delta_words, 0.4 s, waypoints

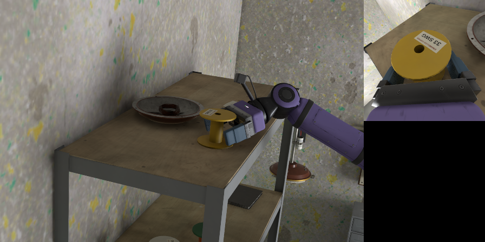R 125 449 1259, -85 33 -41, -44 0 90, 91. Camera 881, 2 32 95, 100 -7 0

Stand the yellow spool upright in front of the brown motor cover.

R right 1 close 68
